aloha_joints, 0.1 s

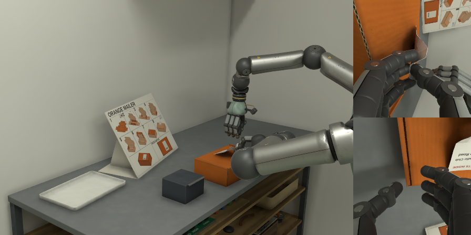R joints 116 27 -129 67 -72 32 50, 658 -289 144, 2 3 -100, 21 98 3, 26, tips 0 -23 145, 23 21 147, 0 21 146, -23 21 146. L joints 68 11 -94 107 -4 -78 -91, 583 -157 119, 86 -30 -41, 38 -15 91, 0, tips 0 6 144, 23 -1 145, 0 -8 147, -23 0 145. Torso joints 657. Base. Camera -31 1449 721, 48 -84 -27, -86 -50 2
[1.185, 0.197, -1.637, 1.863, -0.066, -1.361, -1.591, 0.00, 0.000, 0.006, 0.144, 0.023, -0.001, 0.145, 0.000, -0.008, 0.147, -0.023, 0.000, 0.145, 2.023, 0.471, -2.251, 1.174, -1.260, 0.556, 0.868, 0.21, 0.000, -0.023, 0.145, 0.023, 0.021, 0.147, 0.000, 0.021, 0.146, -0.023, 0.021, 0.146, 0.657, 0.000, 0.000, 0.000]

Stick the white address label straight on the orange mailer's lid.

[1.156, 0.197, -1.623, 1.847, -0.079, -1.347, -1.594, 0.00, 0.000, 0.004, 0.143, 0.023, -0.001, 0.145, 0.000, -0.002, 0.144, -0.023, 0.001, 0.145, 2.019, 0.461, -2.243, 1.175, -1.262, 0.553, 0.880, 0.21, 0.000, -0.023, 0.145, 0.023, 0.021, 0.147, 0.000, 0.021, 0.147, -0.023, 0.021, 0.146, 0.658, 0.000, 0.000, 0.000]
